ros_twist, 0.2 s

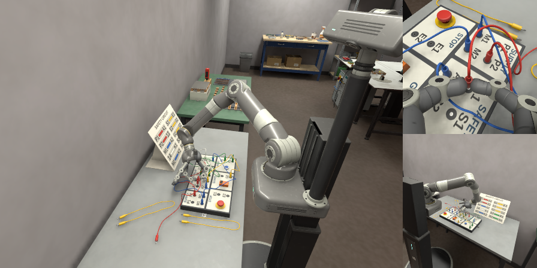R 439 -126 935, -35 67 -66, 88 47 0, 4, tips 0 -16 159, 30 126 155, 0 11 162, -30 126 155. Base. Camera 303 886 1844, 10 -85 -51, -99 -13 2

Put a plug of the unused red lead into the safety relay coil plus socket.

twist: {linear: {x: 0.003, y: 0.001, z: -0.023}, angular: {x: 0.00, y: 0.00, z: -0.04}}
gripper: {position: 0.000}
thumb: {thumb_x: 0.000, thumb_y: 0.000, thumb_z: 0.000}
index: {index_x: 0.000, index_y: 0.000, index_z: 0.000}
middle: {middle_x: 0.000, middle_y: 0.000, middle_z: 0.000}
ring: {ring_x: 0.000, ring_y: 0.000, ring_z: 0.000}
cmd_vel: {linear: {x: 0.000, y: 0.000}, angular: {z: 0.00}}
